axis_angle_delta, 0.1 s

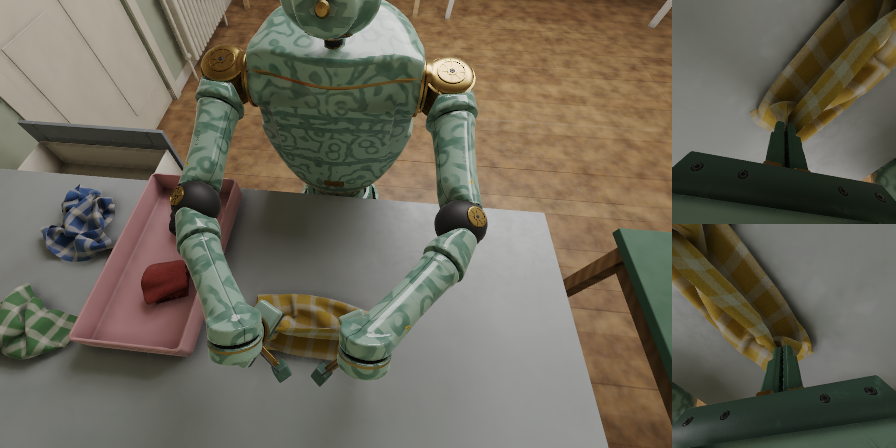R 602 -91 72, -22 0 -98, 87 -44 -19, 2. L 599 103 71, -22 -1 -98, -87 -46 20, 2. Base. Camera 731 76 764, -51 -6 -86, -11 99 -1

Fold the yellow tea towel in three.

right position: 1.0 -0.2 -2.2; rotation: -0.09 -0.16 0.98 2.3; gripper: 0.1
left position: 0.9 0.3 -2.1; rotation: -0.12 -0.14 -0.98 2.2; gripper: 0.0
base: 0.0 0.0 0.0
